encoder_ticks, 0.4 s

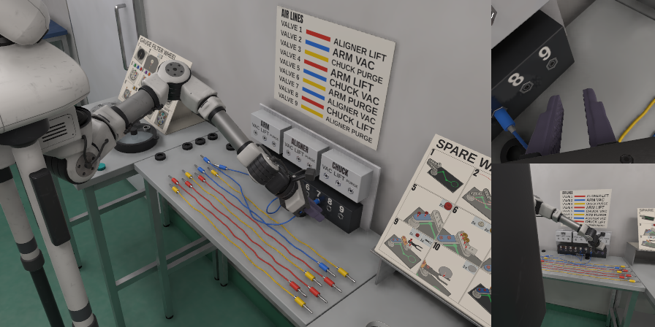R joints -14 105 114 109 135 44 -83, 741 -373 79, 54 -46 -71, -65 -76 -1, 23. Torso joints 688. Camera -101 -963 917, 57 60 -55, 72 -69 -1
1892,3239,3343,3292,3583,2548,1106,23,688

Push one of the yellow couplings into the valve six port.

1917,3261,3385,3255,3519,2362,1277,23,687
